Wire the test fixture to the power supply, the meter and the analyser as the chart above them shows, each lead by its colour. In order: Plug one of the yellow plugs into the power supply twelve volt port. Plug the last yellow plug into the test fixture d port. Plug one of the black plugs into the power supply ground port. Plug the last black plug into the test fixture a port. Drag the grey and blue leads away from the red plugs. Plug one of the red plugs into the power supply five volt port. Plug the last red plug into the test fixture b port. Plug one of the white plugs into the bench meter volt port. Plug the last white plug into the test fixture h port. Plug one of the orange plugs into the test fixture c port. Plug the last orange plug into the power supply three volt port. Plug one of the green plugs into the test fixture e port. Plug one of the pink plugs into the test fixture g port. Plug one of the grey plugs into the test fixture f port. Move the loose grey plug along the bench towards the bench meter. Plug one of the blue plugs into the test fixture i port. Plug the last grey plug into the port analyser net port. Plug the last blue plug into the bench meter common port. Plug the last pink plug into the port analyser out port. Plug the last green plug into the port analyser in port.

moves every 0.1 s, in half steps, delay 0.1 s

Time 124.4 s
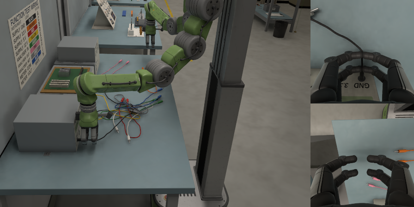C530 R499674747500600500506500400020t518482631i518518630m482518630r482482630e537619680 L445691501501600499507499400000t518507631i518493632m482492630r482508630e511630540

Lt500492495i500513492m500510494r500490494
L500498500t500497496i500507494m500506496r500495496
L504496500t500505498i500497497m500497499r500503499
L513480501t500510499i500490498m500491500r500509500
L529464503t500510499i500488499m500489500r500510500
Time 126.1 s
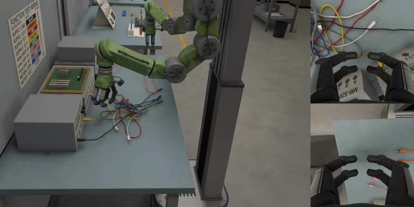C530 R499674747500600500506500400020t518482631i518518630m482518630r482482630e537619680 L452676557495599491453490413021t518519630i518482630m482482630r482518630e528635565

L480500627498538503500
L480500627498538503500
L480500627497540505500
L479500629499540506500
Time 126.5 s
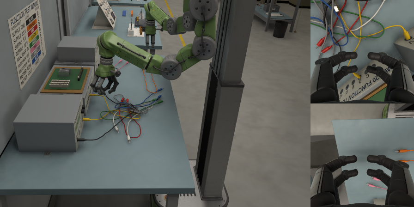C530 R499675747500600500506500400020t518482631i518518630m482518630r482482630e537619680 L447676584491599489431486429021t518519630i518482630m482482630r482518630e524634573

L480506627499538506500
L480516627499536506500
L482538616499534506500
L483556598500530504500
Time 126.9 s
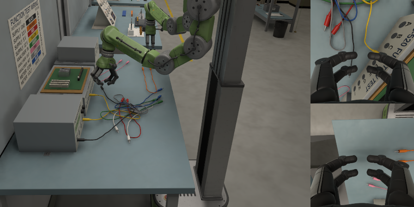C530 R499674747500600500506500400020t518482631i518518630m482518630r482482630e537619680 L442679610484598490415481451021t518519630i518482630m482482630r482518630e519633583

L491562564502520504500
L497554530502510504500
L501534505
hold
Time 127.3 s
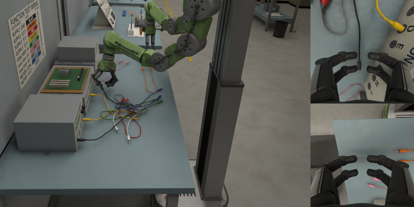C530 R499675747500600500506500400020t518482631i518518630m482518630r482482630e537619680 L440691622482598491410480462021t518519630i518482630m482482630r482518630e517634586

L501500498
hold
L501502498
L501514498
